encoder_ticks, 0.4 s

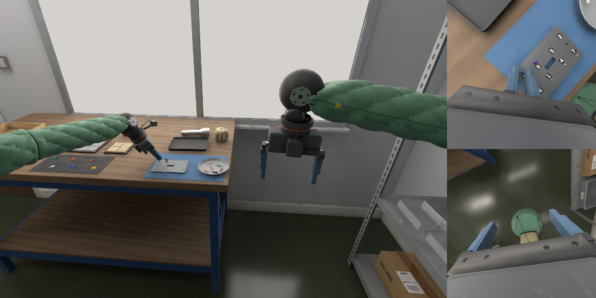R joints 96 37 -82 118 -81 98 -98, 639 -49 230, 0 0 -100, 0 -100 0, 110. L joints 87 53 -97 68 112 -58 -45, 981 485 30, 30 -40 -87, -79 -61 0, 13. Torso joints 619. Camera 154 21 554, 87 17 -47, 19 -98 0
3138,2465,1119,3389,1129,3164,934,110,3042,2657,950,2827,3326,1385,1538,13,619

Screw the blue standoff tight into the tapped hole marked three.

3139,2464,1119,3387,1131,3166,934,110,3121,2678,829,2944,3102,1513,2095,13,617
